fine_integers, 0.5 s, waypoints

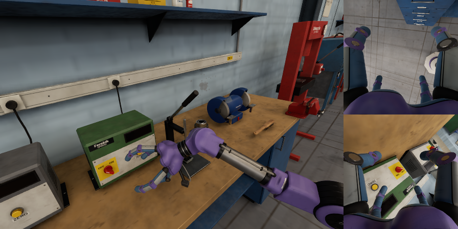R 867 -181 138, 78 42 -47, 38 28 88, 139, tips 0 -80 179, 79 0 179, 0 79 179, -79 0 179. L 466 414 379, 39 14 -91, 46 -89 6, 195, tips 0 110 179, 110 0 179, 0 -110 179, -110 0 179. Camera 507 169 589, 46 -79 -41, -88 -47 -8
86694,-18085,13811,11137,20101,11678,13943,0,-7968,17891,7926,-1,17865,1,7935,17868,-7928,-5,17863,46553,41354,37932,-29334,-7370,-6595,19540,0,10979,17881,10987,0,17877,4,-10986,17877,-10987,-2,17877

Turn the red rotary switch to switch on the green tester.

93756,-10637,14992,14561,15861,15176,13989,0,-7993,17891,7963,-1,17865,1,7970,17867,-7964,-6,17863,46564,41358,37924,-29348,-7371,-6597,19540,0,10979,17881,10987,0,17877,4,-10987,17877,-10987,-2,17877
